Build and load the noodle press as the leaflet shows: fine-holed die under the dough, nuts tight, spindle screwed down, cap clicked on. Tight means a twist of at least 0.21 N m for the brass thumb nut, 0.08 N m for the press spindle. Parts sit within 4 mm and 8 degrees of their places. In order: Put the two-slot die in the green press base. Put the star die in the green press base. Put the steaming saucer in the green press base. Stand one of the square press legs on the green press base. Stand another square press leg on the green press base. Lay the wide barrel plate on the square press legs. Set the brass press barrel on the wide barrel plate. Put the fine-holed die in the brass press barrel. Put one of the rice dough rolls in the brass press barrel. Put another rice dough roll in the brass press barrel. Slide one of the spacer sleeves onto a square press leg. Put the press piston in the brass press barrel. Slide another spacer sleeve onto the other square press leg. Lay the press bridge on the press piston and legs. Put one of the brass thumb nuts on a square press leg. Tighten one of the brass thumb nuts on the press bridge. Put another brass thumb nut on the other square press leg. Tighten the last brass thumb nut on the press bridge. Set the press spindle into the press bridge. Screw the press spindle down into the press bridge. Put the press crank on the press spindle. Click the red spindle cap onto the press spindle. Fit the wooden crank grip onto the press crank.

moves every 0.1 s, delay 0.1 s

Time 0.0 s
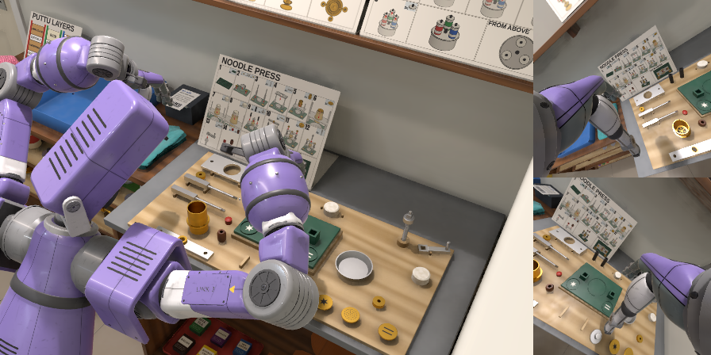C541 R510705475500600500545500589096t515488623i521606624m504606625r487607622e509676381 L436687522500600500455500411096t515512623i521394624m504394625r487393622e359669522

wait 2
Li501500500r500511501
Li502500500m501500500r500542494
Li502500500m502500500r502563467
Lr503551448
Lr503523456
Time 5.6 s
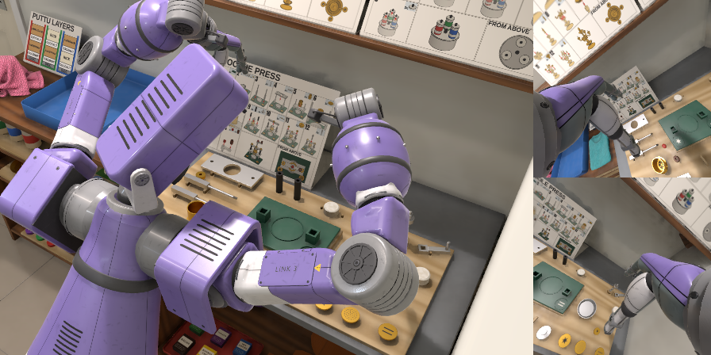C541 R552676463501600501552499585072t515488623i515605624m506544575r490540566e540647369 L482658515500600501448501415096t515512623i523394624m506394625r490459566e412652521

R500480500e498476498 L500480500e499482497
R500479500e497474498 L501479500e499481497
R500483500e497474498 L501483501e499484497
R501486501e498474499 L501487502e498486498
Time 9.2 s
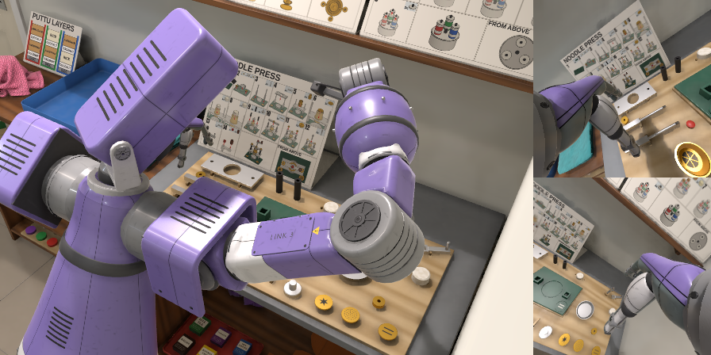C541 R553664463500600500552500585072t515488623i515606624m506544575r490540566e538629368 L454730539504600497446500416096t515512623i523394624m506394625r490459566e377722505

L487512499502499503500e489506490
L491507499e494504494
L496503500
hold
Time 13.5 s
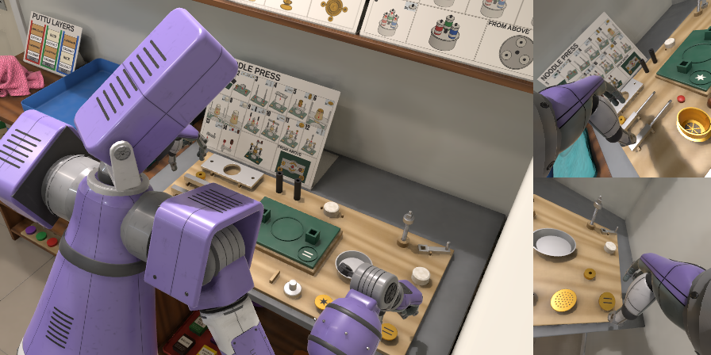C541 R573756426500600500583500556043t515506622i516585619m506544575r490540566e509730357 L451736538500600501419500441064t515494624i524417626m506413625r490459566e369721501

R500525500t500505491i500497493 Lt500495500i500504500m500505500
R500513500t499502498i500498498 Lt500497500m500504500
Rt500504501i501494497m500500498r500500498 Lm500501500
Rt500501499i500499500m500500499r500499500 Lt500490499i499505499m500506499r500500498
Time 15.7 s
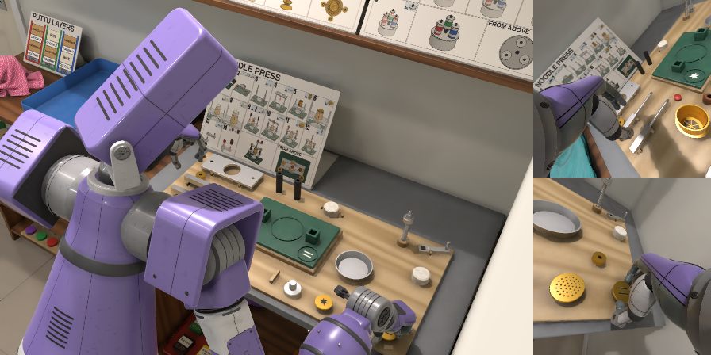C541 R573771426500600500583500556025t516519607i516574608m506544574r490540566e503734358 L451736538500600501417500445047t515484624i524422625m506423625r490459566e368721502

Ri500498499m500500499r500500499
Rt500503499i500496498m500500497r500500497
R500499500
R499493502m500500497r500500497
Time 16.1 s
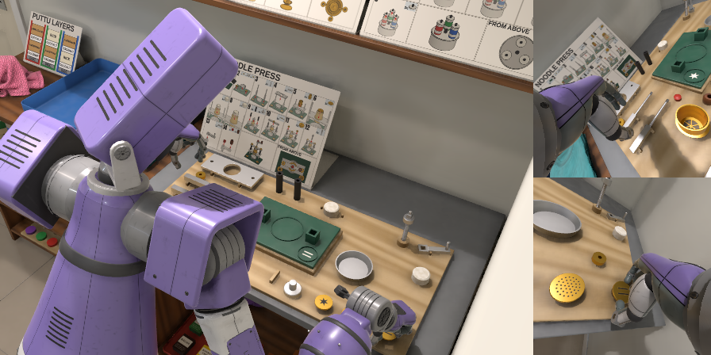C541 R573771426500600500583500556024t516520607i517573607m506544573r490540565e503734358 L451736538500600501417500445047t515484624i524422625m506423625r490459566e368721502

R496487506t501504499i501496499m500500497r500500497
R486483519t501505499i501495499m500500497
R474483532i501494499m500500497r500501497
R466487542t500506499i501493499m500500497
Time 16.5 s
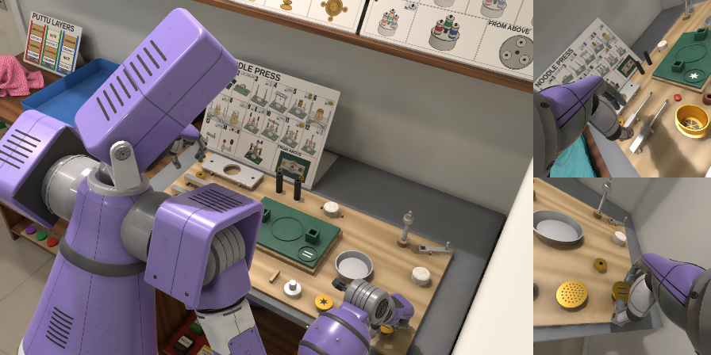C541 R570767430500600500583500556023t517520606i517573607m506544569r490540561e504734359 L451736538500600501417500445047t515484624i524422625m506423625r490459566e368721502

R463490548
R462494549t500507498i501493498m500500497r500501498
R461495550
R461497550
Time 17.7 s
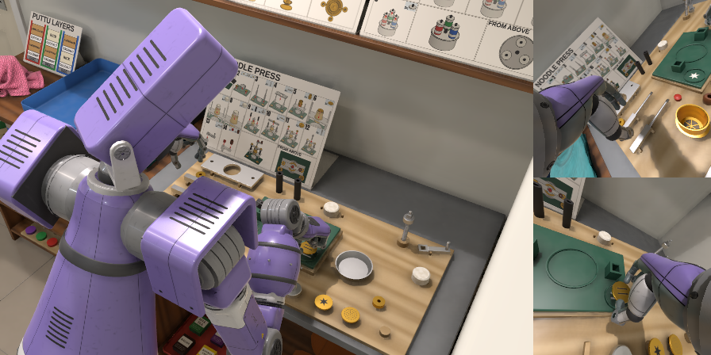C541 R530761481500600500583501556023t516521607i517572608m506545563r490543556e498747401 L451736538500600501417500445047t515484624i524422625m506423625r490459566e368721502

hold
R500500499500500499500
R501501498501503497500
R501501498502505495500
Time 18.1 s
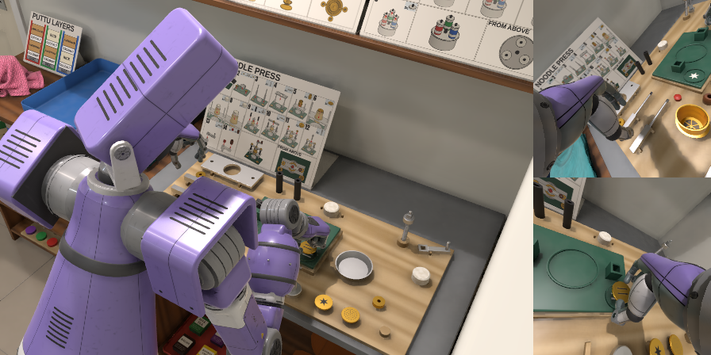C541 R530761481501600500583500556023t516521607i517572608m506545563r490543556e498747401 L451736538500600501417500445047t515484624i524422625m506423625r490459566e368721502

R500503498501504496500
R499504499
R500505500
R500505500
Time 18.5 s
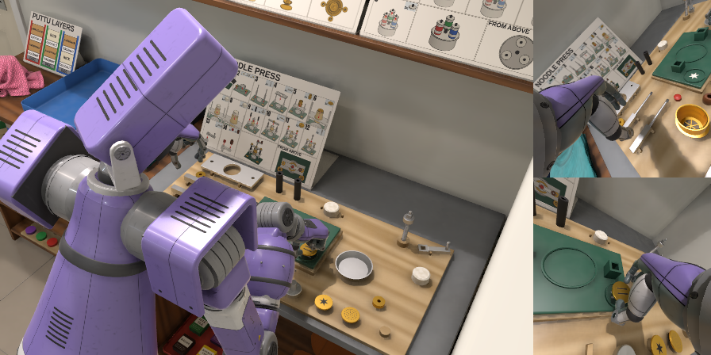C541 R531763480505600501585495552023t516521607i517572608m506545563r490543556e496748400 L451736538500600501417500445047t515484624i524422625m506423625r490459566e368721502

R500505500
R500505500
hold
R500502500
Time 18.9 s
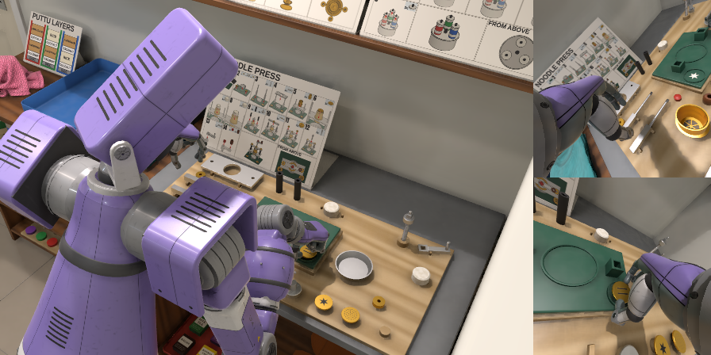C541 R531765480505600501585495552023t516521607i517572608m506545563r490543556e495748399 L451736538500600501417500445047t515484624i524422625m506423625r490459566e368721502

hold
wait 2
R500500500t500503499i500496498
Rt500499500i500499500
Ri500501500
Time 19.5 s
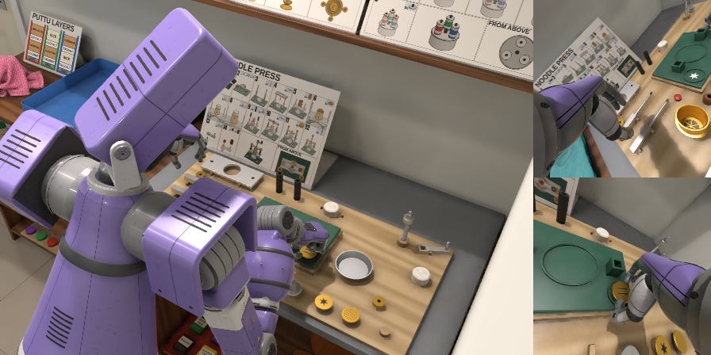C541 R531765480505600501585495552023t516521607i517572608m506545563r490543556e495748399 L451736538500600501417500445047t515484624i524422625m506423625r490459566e368721502

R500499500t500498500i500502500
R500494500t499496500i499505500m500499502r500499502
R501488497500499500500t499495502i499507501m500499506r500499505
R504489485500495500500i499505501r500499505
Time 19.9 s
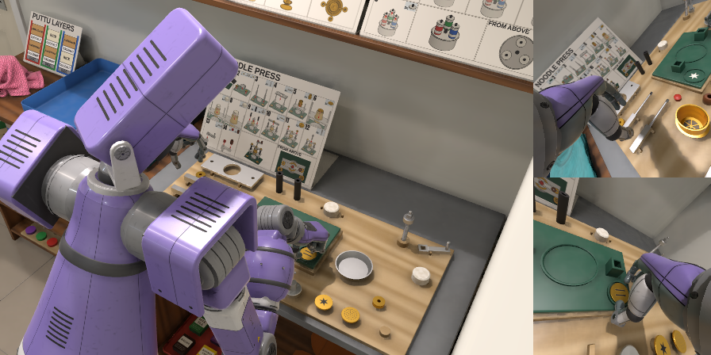C541 R531764480505600501585495552026t516518607i516575608m506545563r490543556e495748399 L451736538500600501417500445047t515484624i524422625m506423625r490459566e368721502

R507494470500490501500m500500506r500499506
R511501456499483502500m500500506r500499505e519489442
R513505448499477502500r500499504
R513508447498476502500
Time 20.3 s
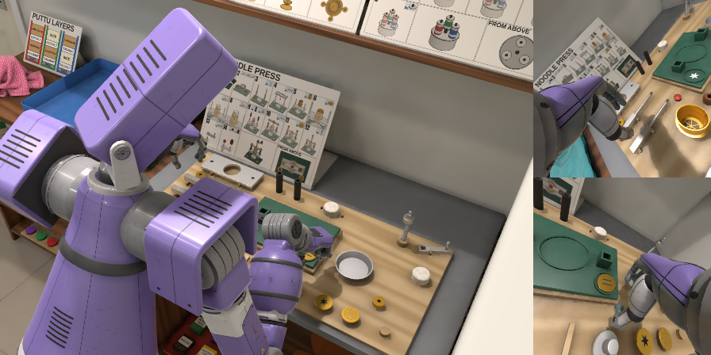C541 R533761470504600501577496564032t515515609i515580609m506544571r490541563e500746386 L451736538500600501417500445047t515484624i524422625m506423625r490459566e368721502

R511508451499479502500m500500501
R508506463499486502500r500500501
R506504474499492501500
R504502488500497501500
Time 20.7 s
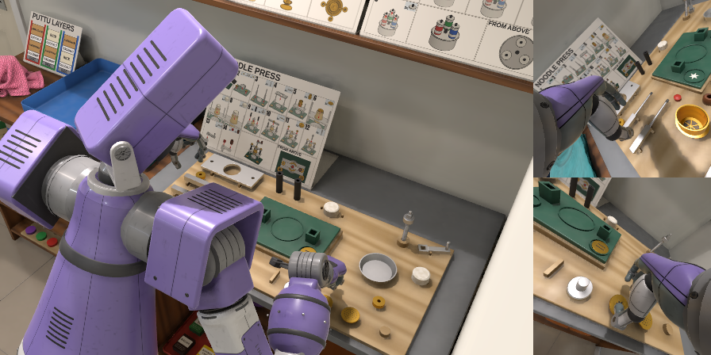C541 R537764450501600500555499583032t515515609i515580609m506544574r490541566e506733358 L451736538500600501417500445047t515484624i524422625m506423625r490459566e368721502

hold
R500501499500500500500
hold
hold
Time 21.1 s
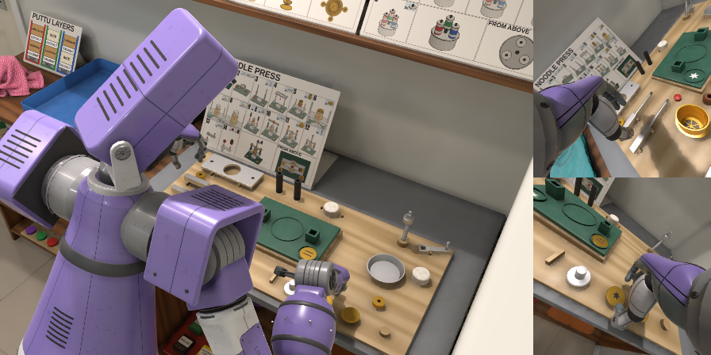C541 R538765446500600500553500585032t515515609i515580609m506544574r490541566e506730355 L451736538500600501417500445047t515484624i524422625m506423625r490459566e368721502

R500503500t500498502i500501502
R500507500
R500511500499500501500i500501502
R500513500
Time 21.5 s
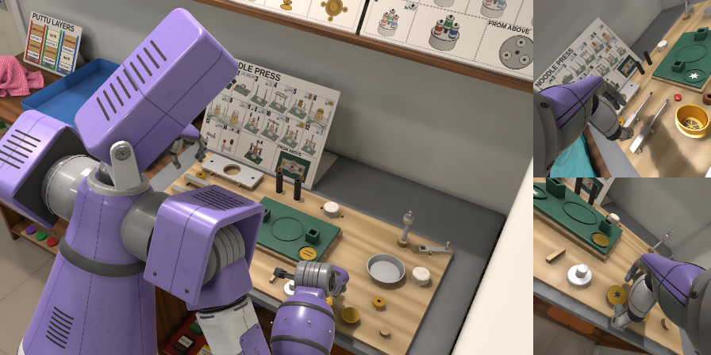C541 R538766446501600500553500585034t515513610i515581611m506544574r490541566e505731354 L451736538500600501417500445047t515484624i524422625m506423625r490459566e368721502

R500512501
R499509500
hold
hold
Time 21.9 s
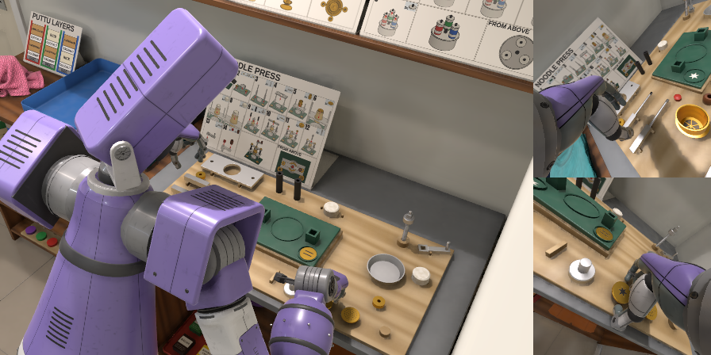C541 R538771446499600499553501585035t515513611i515581612m506544574r490541566e504731355 L451736538500600501417500445047t515484624i524422625m506423625r490459566e368721502

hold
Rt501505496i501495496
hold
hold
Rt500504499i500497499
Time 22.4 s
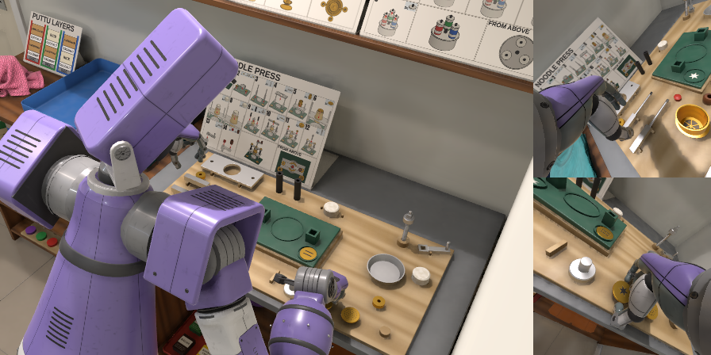C541 R538771446500600499553501585029t516516608i516577608m506544574r490541566e504731355 L451736538500600501417500445047t515484624i524422625m506423625r490459566e368721502

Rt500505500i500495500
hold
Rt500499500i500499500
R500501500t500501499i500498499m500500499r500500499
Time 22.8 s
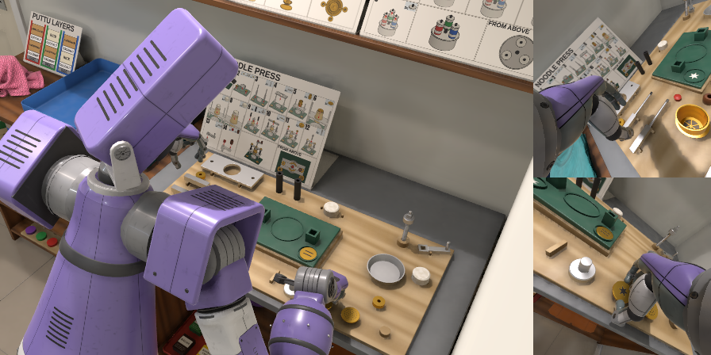C541 R538771446500600499553501585024t516520607i516574608m506544574r490541566e504731355 L451736538500600501417500445047t515484624i524422625m506423625r490459566e368721502

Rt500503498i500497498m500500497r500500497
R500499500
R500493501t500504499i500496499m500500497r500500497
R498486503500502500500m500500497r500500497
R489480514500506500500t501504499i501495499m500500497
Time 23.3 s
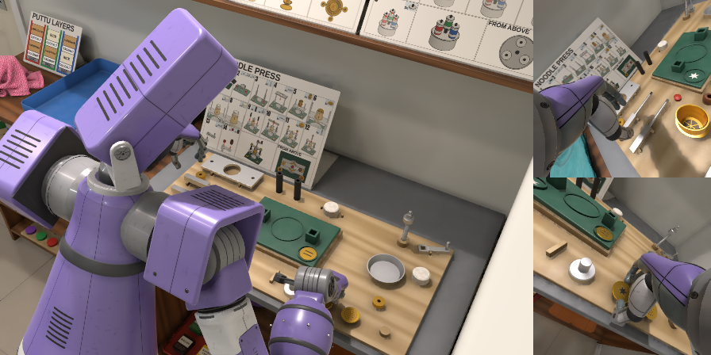C541 R538770446500600499553501585023t516520606i517573607m506544571r490541563e504731355 L451736538500600501417500445047t515484624i524422625m506423625r490459566e368721502

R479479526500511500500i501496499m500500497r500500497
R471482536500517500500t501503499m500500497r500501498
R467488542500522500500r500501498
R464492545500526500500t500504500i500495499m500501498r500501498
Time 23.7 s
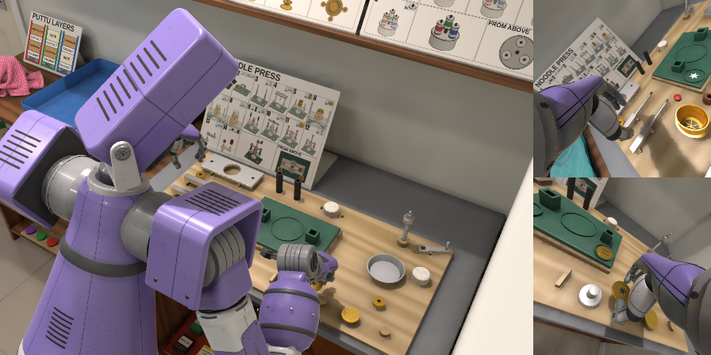C541 R531762456499600500565501576023t517521606i517573607m506544567r490541560e502740368 L451736538500600501417500445047t515484624i524422625m506423625r490459566e368721502

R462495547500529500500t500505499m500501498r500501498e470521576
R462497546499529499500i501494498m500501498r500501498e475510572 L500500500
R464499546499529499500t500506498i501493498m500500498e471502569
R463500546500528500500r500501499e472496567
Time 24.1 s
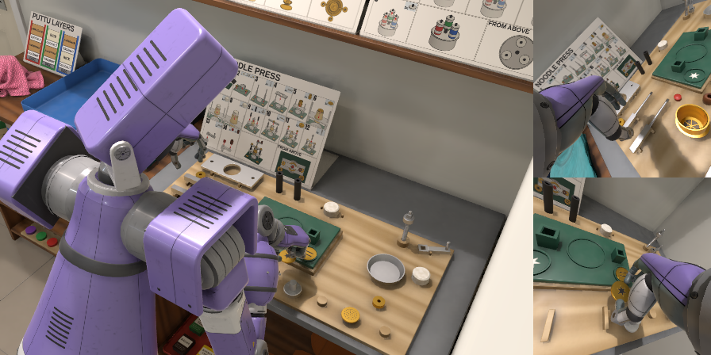C541 R515760475499600499590501544023t517521607i517572608m506545564r490542557e491749398 L451736538500600501417500445047t515484624i524422625m506423625r490459566e368721502

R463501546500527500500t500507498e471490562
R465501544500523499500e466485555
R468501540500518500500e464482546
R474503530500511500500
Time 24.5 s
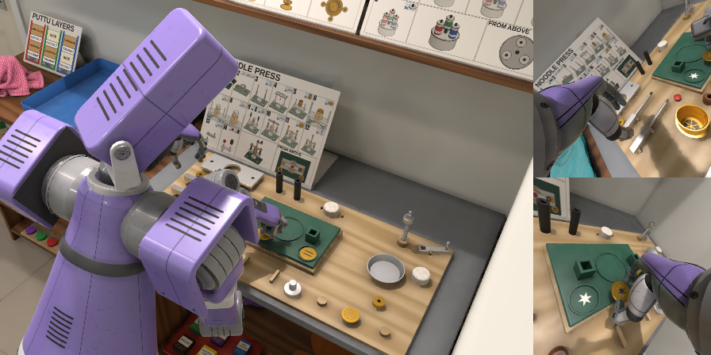C541 R501760494500600499600500507023t517521607i517572608m506545563r490543556e478745424 L451735538500600501417500445047t515484624i524422625m506423625r490459566e368721502

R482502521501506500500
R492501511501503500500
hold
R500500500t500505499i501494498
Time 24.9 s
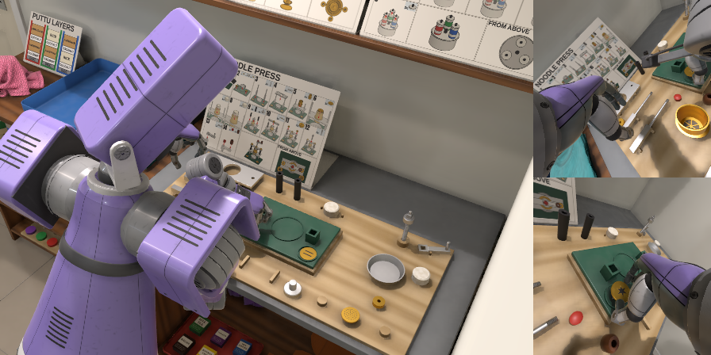C541 R493761504500600500600500495023t517521607i517572608m506545563r490543556e470740434 L451736538500600501417500445047t515484624i524422625m506423625r490459566e368721502

Rt500503499i501496498m500500501r500499500
Rm500500502r500499502
R500501498501503498500
R500502496502505497500i500496499m500500502r500499502
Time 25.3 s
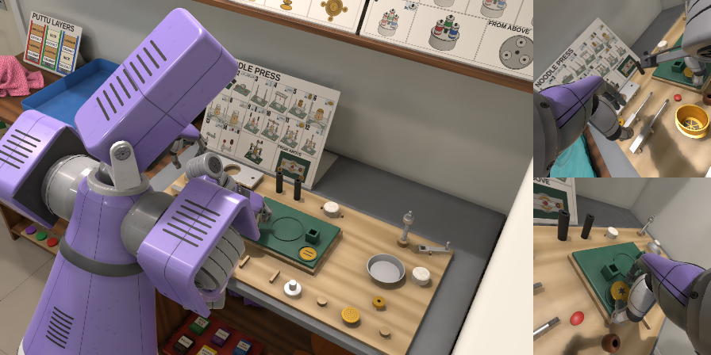C541 R492761504500600500600500495023t517521607i517572608m506545564r490543557e470740434 L451736538500600501417500445047t515484624i524422625m506423625r490459566e368721502

R500503497502505498500
R500504499
R500505500e505501499
R500505500e507502499
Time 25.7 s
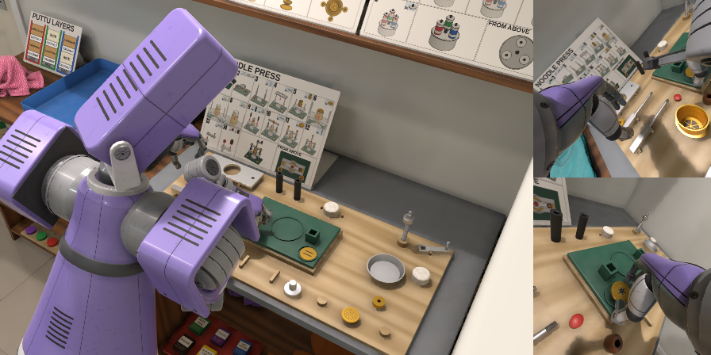C541 R493762503503600502599498489023t517521607i517572608m506545566r490542559e469740433 L451736538500600501417500445047t515484624i524422625m506423625r490459566e368721502

R501505500e506501499
R500505500e504501499
R500503500
R500502500
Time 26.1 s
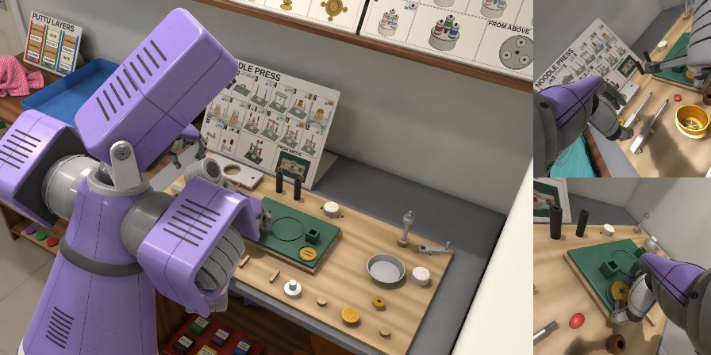C541 R493764503503600502599497490023t517521607i517572608m506545566r490542559e471741433 L451735538500600501417500445047t515484624i524422625m506423625r490459566e368721502

R500501500
hold
hold
hold
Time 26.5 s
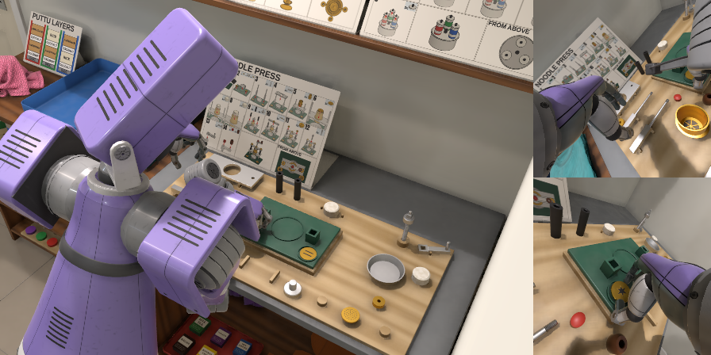C541 R493765503503600502599498490023t517521607i517572608m506545566r490542559e471741433 L451736538500600501417500445047t515484624i524422625m506423625r490459566e368721502

Rt500502500i500498500
Rt500499500i500499500
Ri500501500
R500499500t500498500i500502500
R500496500t499495501i499507500m500499503r500499503
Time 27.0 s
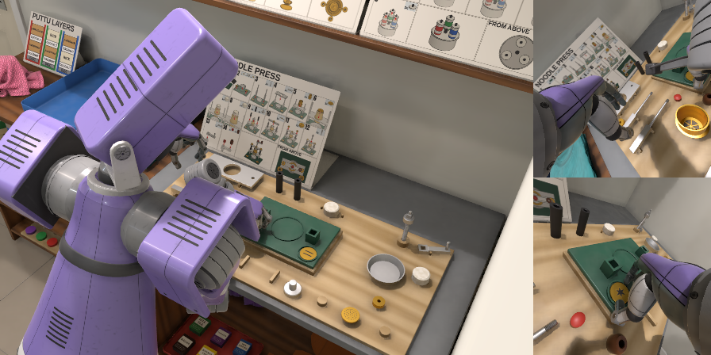C541 R493765503503600502599498490024t516520607i517573608m506545566r490542559e471741433 L451736538500600501417500445047t515484624i524422625m506423625r490459566e368721502

R500492500t499495502i499506501m500499505r500499505e494498502
R500487500m500500506r500499505e489497503
R500484500m500500505r500500504e487496504
R500489500e491497503
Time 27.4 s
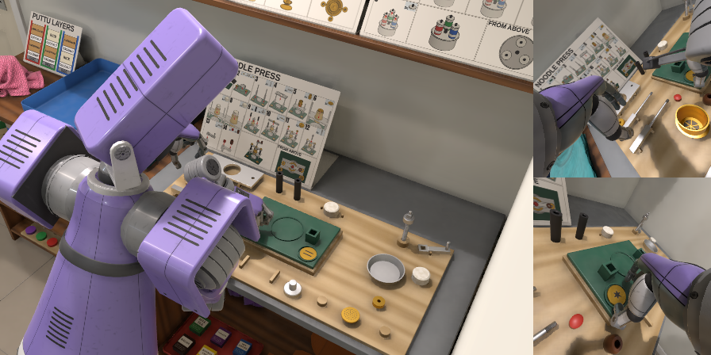C541 R493761503502600502599498490031t516515609i516579609m506544572r490540564e469740434 L451736538500600501417500445047t515484624i524422625m506423625r490459566e368721502

Rr500500502
Rm500500501
R500500500
hold
Rt501498503i500504505m500500504
Rt502491511i502512513m499502521
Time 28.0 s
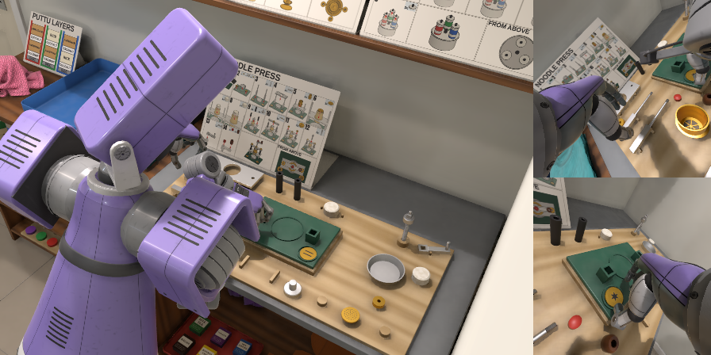C541 R493759503503600502599498490032t516515609i516579609m506544574r490540566e467739434 L451736538500600501417500445047t515484624i524422625m506423625r490459566e368721502

Rt502483514i504521514m499522541
Rt499479510i505521508m500555544
Rt499484504i505509503m501553528
Rt500491500i504501501m501536509
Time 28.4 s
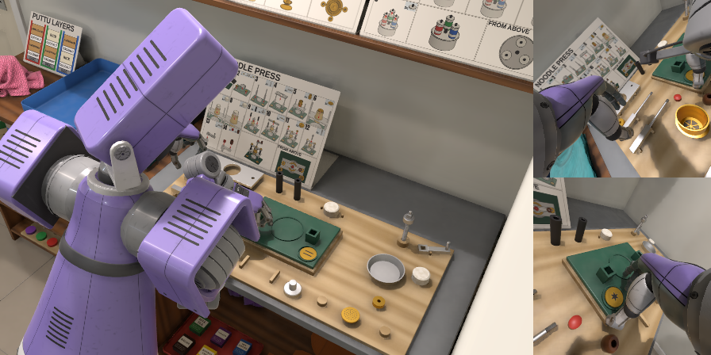C541 R493759503503600502599498490082t517495623i520604624m505579623r490540566e467739434 L451736538500600501417500445047t515484624i524422625m506423625r490459566e368721502

Rt499497500i503502500m501517500
Rt499498500
hold
hold
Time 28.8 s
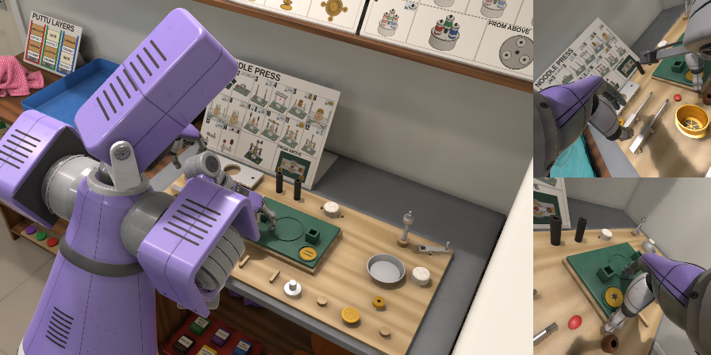C541 R493759503503600502599498490096t515488623i523606624m506605625r490540566e467739434 L451736538500600501417500445047t515484624i524422625m506423625r490459566e368721502

R507493497500497500500i500499501
R517486493500493500500
R534484486500486500500e530510486
R549487480499478500500m500499500e554514476
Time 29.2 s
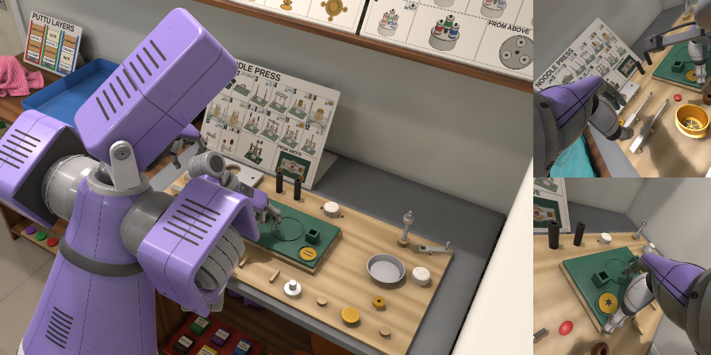C541 R497755501502600502600498496096t516488623i523604625m506606625r490540566e469740433 L451736538500600501417500445047t515484624i524422625m506423625r490459566e368721502

R558492476499471501500e567513465
R559495476499466501500e563508457
R559498475499463501500e556502451
R558501476499462501500e552496448
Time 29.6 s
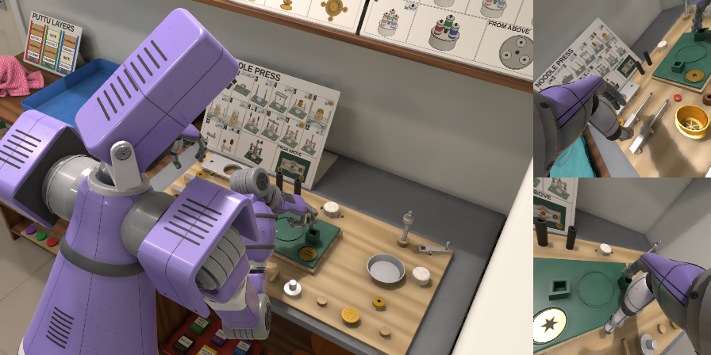C541 R521752491501600501592499539096t516488623i523603625m506605625r490540566e493745420 L451736538500600501417500445047t515484624i524422625m506423625r490459566e368721502

R559505475499462501500
R560508475500464500500
R557513476500469500500
R552517479500475501500
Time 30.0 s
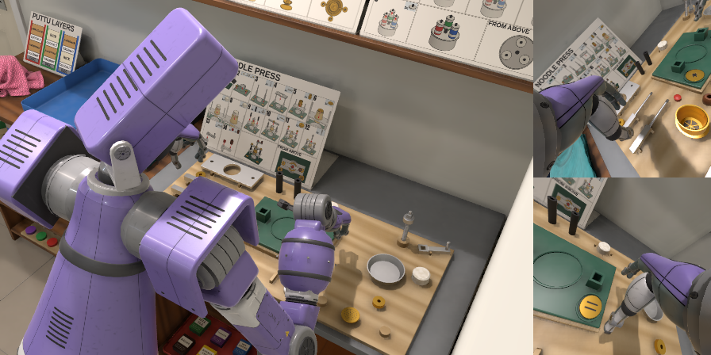C541 R545754481501600500559500581096t516488623i523603625m506605625r490540566e514741398 L451736538500600501417500445047t515484624i524422625m506423625r490459566e368721502

R538520484500483501500
R522520490500490500500
R509514496
hold
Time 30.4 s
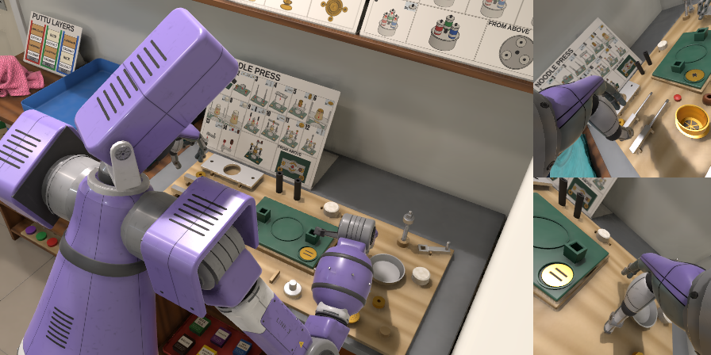C541 R559762475500600499540501592096t516488623i523603625m506605625r490540566e523735387 L451736538500600501417500445047t515484624i524422625m506423625r490459566e368721502

hold
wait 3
R499501500
hold
hold
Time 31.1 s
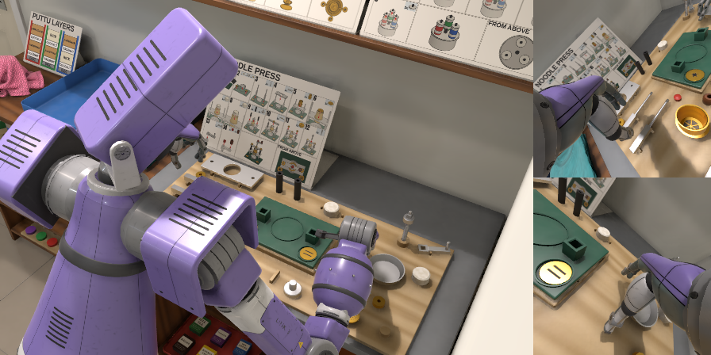C541 R559763475500600499540500592096t516488623i523603625m506605625r490540566e523735387 L451736538500600501417500445047t515484624i524422625m506423625r490459566e368721502

hold
R508495499
R519491497
R535493495501500501500
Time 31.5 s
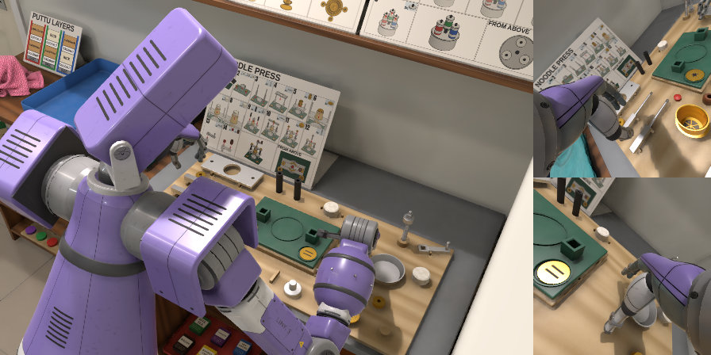C541 R561761474500600499540500592096t516488623i523603625m506605625r490540566e523735387 L451736538500600501417500445047t515484624i524422625m506423625r490459566e368721502

R544498494
R539504495
R527508496
R512506498
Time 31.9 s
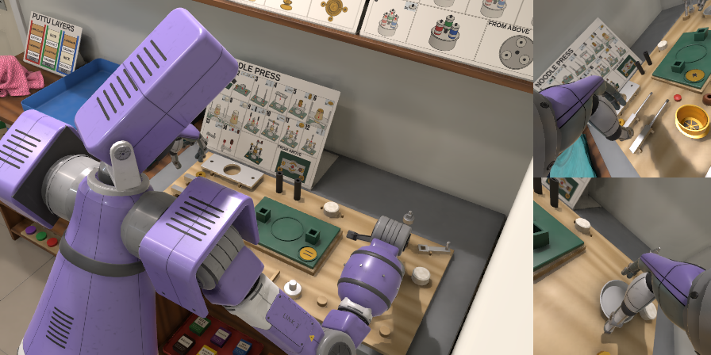C541 R576762472499600500540500592096t516488623i523603625m506605625r490540566e530730388 L451736538500600501417500445047t515484624i524422625m506423625r490459566e368721502

hold
R501500500
hold
hold
R499503500
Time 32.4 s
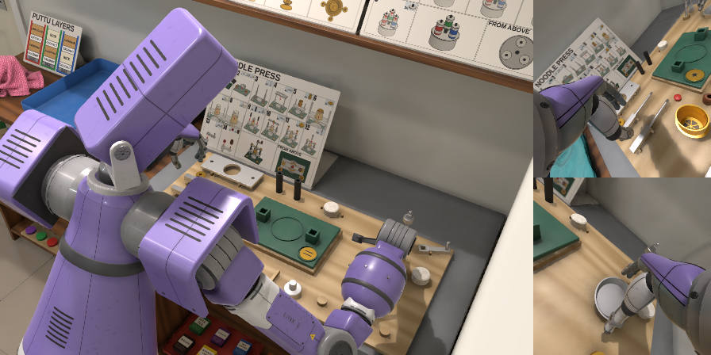C541 R578763472499600500540500592096t516488623i523603625m506605625r490540566e531729389 L451736538500600501417500445047t515484624i524422625m506423625r490459566e368721502

R499506500500500499500
R500510500
R500511500
R500511500
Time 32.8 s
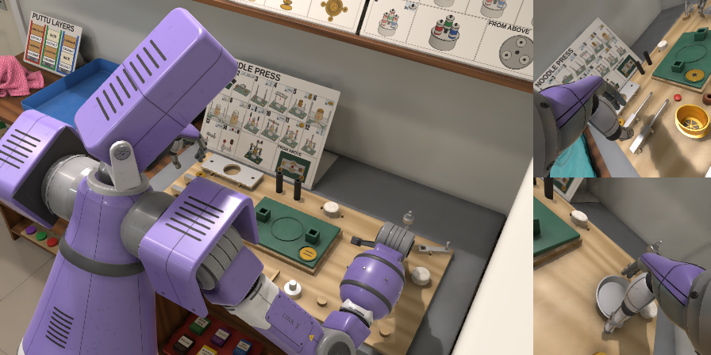C541 R578765472500600500540500592096t516488623i523603625m506605625r490540566e530730389 L451736538500600501417500445047t515484624i524422625m506423625r490459566e368721502

R500508500
hold
hold
hold
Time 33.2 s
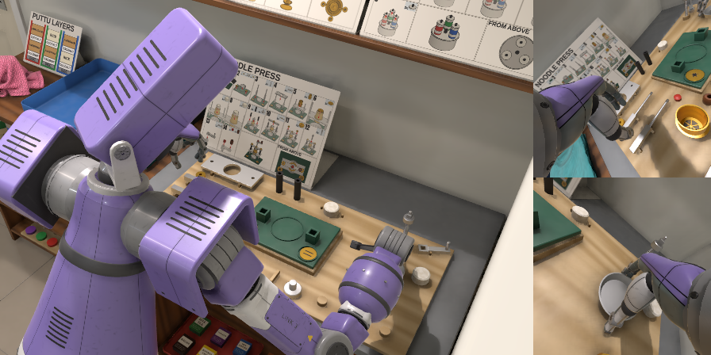C541 R578768472500600500540500592096t516488623i523603625m506605625r490540566e529731389 L451736538500600501417500445047t515484624i524422625m506423625r490459566e368721502

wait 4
R500500500500501500500t499506501i500496500m500495500
hold
Rt500507501m500495500
Rt500501501i501504499m500495500
Rm500495500
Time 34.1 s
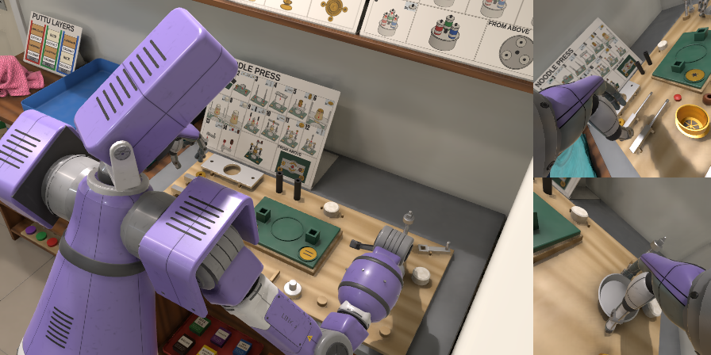C541 R578768472500600500541500591094t515490623i523599626m506600625r490540566e529731389 L451736538500600501417500445047t515484624i524422625m506423625r490459566e368721502

Rm500495500
Rt500501500m500499500
Rt500507502i500498501m500498500r500500499
Rt500513503i499495501m500495500r500500497
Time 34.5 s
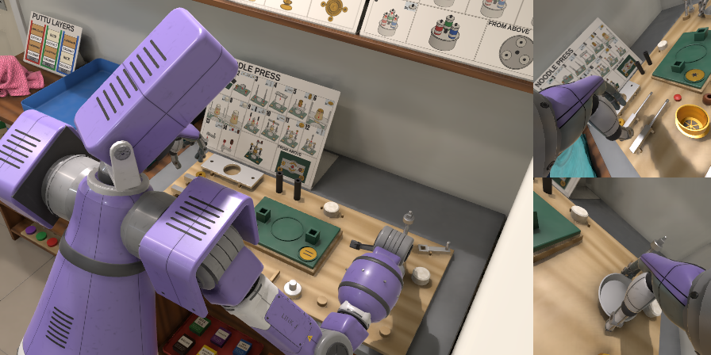C541 R578768472500600500541500591093t515491624i524603625m506596625r490540566e529731389 L451736538500600501417500445047t515484624i524422625m506423625r490459566e368721502

R500498500t500516503i499493502m500493500
R500491500m500492500r500500497
R499482501m500491500r500500497
R491468505t500512502i500494502m500490500
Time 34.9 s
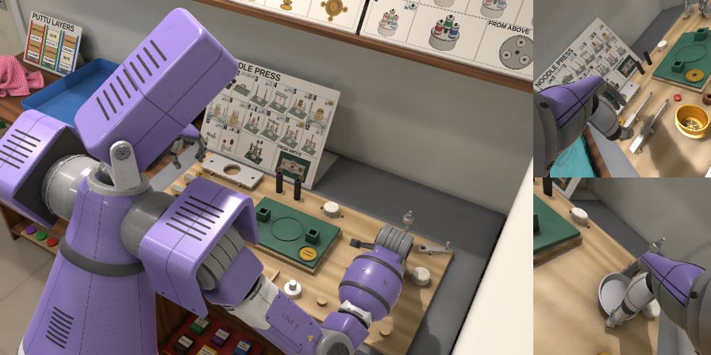C541 R578766472500600500541500591089t515495625i524601626m506597625r490540563e529731389 L451736538500600501417500445047t515484624i524422625m506423625r490459566e368721502

R480457510r500500497e505497508
R466457517
R456465522t499513502m500491500r500501497
R449474527
